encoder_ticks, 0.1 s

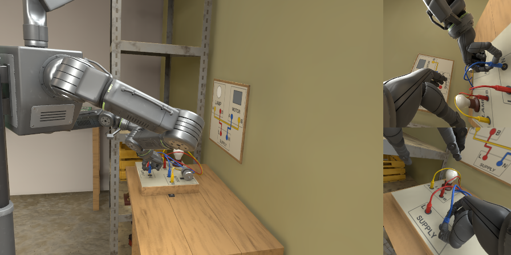R joints 63 41 -103 120 12 -66 118, 442 -62 59, 6 35 -93, 98 -18 0, 2, tips 15 28 91, 16 48 92, 6 38 53, -9 36 47, -19 35 43. L joints 27 36 -52 119 23 -33 -16, 498 9 162, 69 -20 -70, -16 89 -42, 81, tips 13 10 103, 18 -89 104, 3 -90 105, -11 -90 102, -24 -88 86. Torso joints 772. Base. Camera -267 -942 492, 71 67 -21, 69 -72 7
2760,2520,872,3414,2181,1297,3394,2,15,28,91,16,48,92,6,38,53,-9,36,47,-19,35,43,2357,2463,1456,3397,2308,1674,1872,81,13,10,103,18,-89,104,3,-90,105,-11,-90,102,-24,-88,86,772,0,0,2048

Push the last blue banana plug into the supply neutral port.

2759,2508,866,3403,2187,1286,3387,1,16,41,85,18,36,85,6,38,53,-9,37,46,-18,35,43,2357,2463,1456,3397,2309,1673,1872,81,13,10,103,18,-89,104,3,-90,105,-11,-90,102,-24,-88,86,772,0,0,2048
